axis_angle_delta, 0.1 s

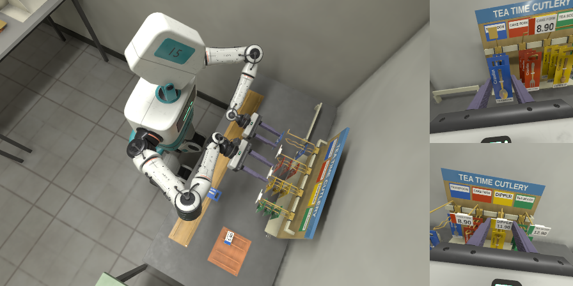R 561 -127 301, 97 -12 -23, -12 -99 1, 61. L 580 91 174, 98 -12 -15, -13 -99 0, 55. Base. Camera 385 -461 1311, -7 35 -93, 94 34 5

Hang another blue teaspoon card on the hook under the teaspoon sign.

right position: 0.1 0.0 0.0; rotation: 0.59 0.24 0.77 0.1; gripper: 7.4
left position: 0.0 0.0 0.0; gripper: 5.2
base: 0.0 0.0 0.0
